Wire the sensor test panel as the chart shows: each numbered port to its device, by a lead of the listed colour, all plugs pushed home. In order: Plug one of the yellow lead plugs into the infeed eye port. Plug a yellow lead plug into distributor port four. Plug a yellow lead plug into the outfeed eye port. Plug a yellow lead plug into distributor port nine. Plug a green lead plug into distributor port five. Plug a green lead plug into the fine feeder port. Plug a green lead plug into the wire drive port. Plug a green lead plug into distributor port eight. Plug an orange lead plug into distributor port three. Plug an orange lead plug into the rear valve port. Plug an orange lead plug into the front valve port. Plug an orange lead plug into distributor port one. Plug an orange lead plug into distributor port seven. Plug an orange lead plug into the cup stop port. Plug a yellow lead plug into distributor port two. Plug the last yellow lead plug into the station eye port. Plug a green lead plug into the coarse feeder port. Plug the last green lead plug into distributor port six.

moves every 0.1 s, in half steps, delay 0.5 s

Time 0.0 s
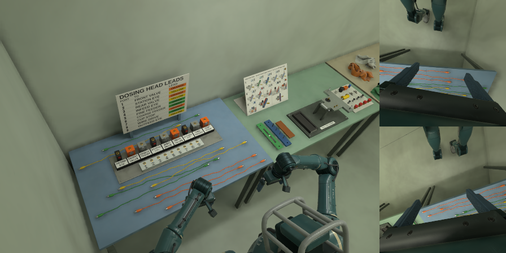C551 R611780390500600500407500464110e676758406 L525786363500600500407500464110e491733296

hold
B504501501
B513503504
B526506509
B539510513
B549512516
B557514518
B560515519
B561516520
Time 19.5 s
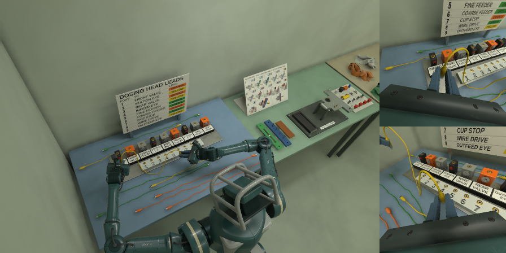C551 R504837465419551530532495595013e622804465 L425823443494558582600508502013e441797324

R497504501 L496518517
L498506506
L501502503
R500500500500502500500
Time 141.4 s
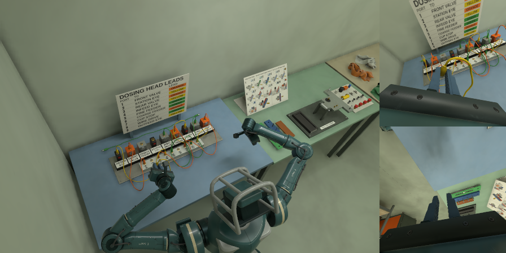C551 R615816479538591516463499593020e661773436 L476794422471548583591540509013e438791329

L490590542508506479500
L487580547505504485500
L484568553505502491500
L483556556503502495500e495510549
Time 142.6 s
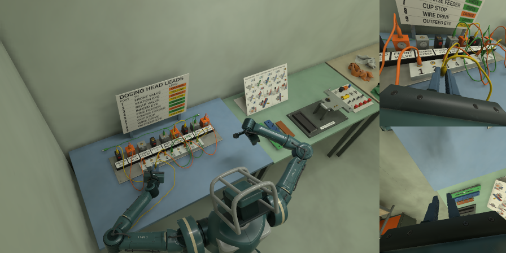C551 R615816479538591516463499593020e661773436 L471845451499543590600501501013e437807335

hold
hold
hold
hold
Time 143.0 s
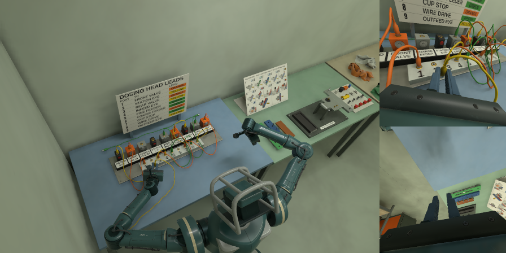C551 R615816479538591516463499593020e661773436 L470848454499542591600500501013e437808338

hold
L499500502
hold
hold
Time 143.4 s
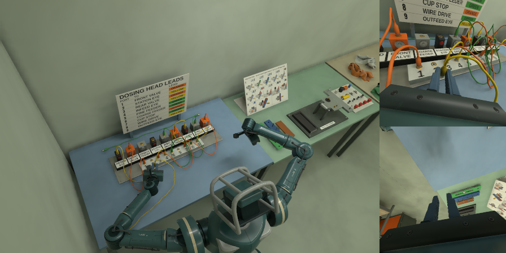C551 R615816479538591516463499593020e661773436 L470848454499542591600500501013e437808338

hold
hold
L493502514
L485502530
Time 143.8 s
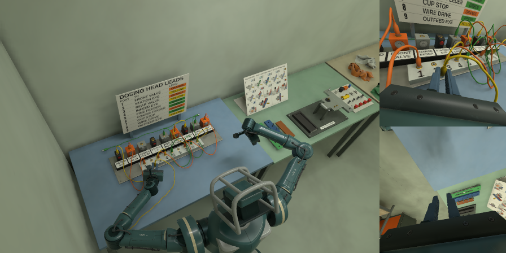C551 R615816479538591516463499593020e661773436 L469848454499542591600500501013e437808338

L476504546
L473506553501500498495
L475508550
L481508537
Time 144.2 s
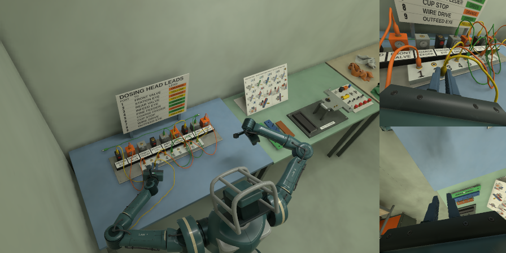C551 R615816479538591516463499593020e661773436 L469848454499542591600500501013e437808338

L491510518
L497512505
L498516499
L498520499e501518498
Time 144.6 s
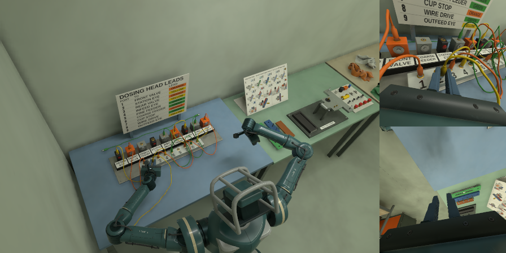C551 R615816479538591516463499593020e661773436 L465849463500542591600500500013e438808345

L500524500e503528499
L500528500e504526502
L499530502e504522502
L499534502
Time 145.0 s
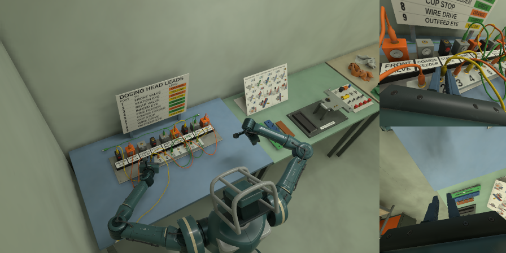C551 R615816479538591516463499593020e661773436 L463851468500542591600500500013e438810349

hold
hold
L497524501
L497514501
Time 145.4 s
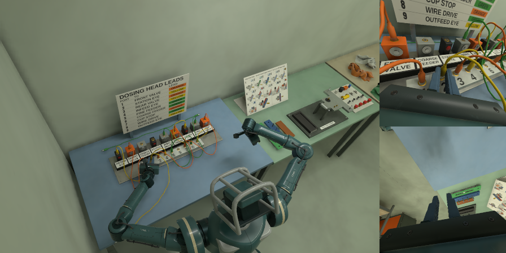C551 R615815479538591516463499593020e661773436 L463853468500540592600500500013e439814348

L500506500e500502500
L500496500e500502500
L500496500e500500500
hold
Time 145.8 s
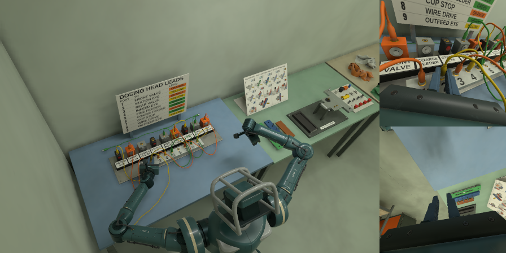C551 R615815479538591516463499593020e661773436 L463853468500539592600501500013e439815348

hold
hold
L500486500
L498474499
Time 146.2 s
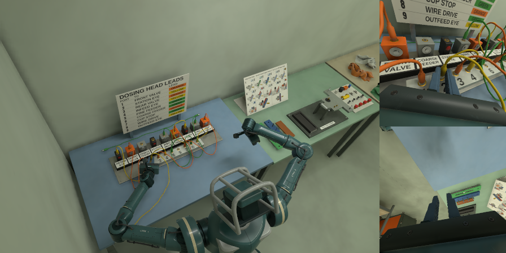C551 R615816479538591516463499593020e661773436 L463853468500542591600500500013e439815348

L496464498
L494476499
L488496501
L484514501
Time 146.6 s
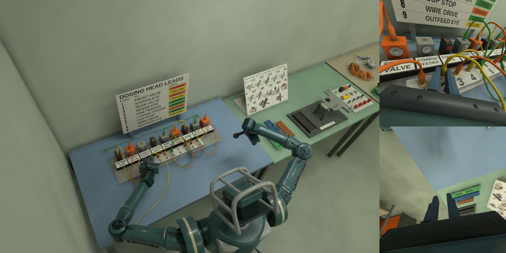C551 R615816479538591516463499593020e661773436 L463853468500542591600500500013e439815348

L487524500
L494522499
L500518500
L502512501
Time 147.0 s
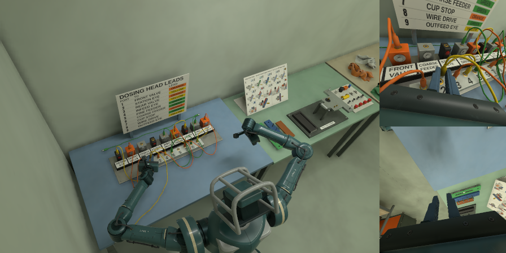C551 R615816479538591516463499593020e661773436 L462847468500542591600500500013e438812347

L500508500
L500506500
hold
hold
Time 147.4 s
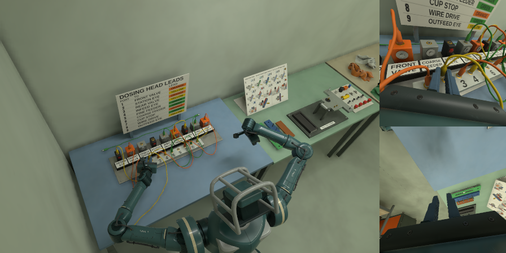C551 R615816479538591516463499593020e661773436 L459851467500542591600500500013e438814347

L500502500
L500500500
L500498500502500501500
L503496499504500500500
L509496500504500500500
L515498501504500500500
